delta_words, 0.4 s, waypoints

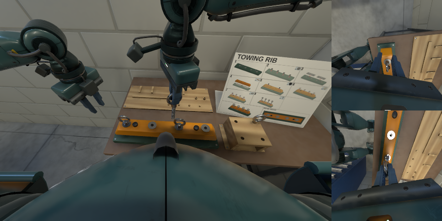R 26 231 225, 0 100 -1, -32 1 95, 9. L -245 300 255, 0 100 0, 39 0 92, 27. Base. Head 0 52. Camera 1337, 0 79 62, 100 0 0

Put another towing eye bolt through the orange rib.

R left 75 down 37 away 10 ccw 4 tipleft 1 close 9 L right 0 tipaway 0 B500500500 E501500
